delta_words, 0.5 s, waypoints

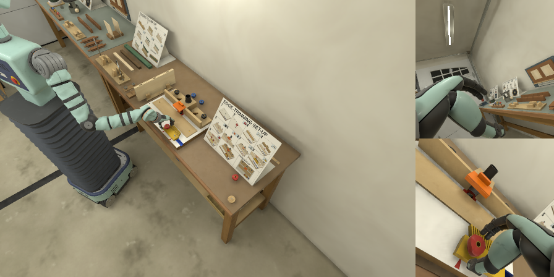R -257 1110 944, 0 100 0, 87 0 50, 48, tips 12 9 104, 20 70 105, 6 70 105. L -1365 929 1527, 23 61 76, 27 71 -65, 60, tips 12 -3 104, 18 -76 105, 4 -76 105. Base. Camera 1182, 0 80 61, 100 0 0

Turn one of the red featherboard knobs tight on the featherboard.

R down 7 tipaway 0 close 7t500506500i500495500m500495500 L away 1 tipaway 0 open 1t500500500i500499500m500499500 B500500500
